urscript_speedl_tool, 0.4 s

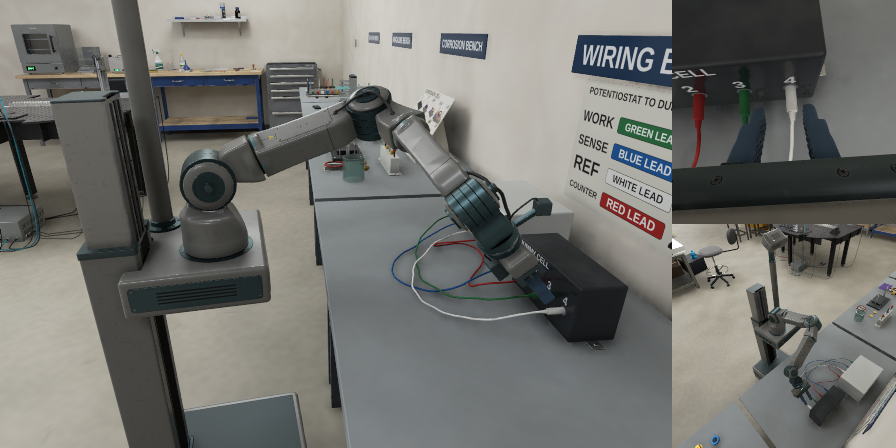R 363 432 696, 65 76 6, 9 0 -100, 34. Base. Camera 1375, 0 40 92, 100 1 0

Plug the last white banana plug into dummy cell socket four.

speedl(in_tool([0.006, -0.170, -0.127, 0.00, 0.05, 0.00]), a=5)
rq_move(159)
set_base([-0.001, 0.000, -0.002])
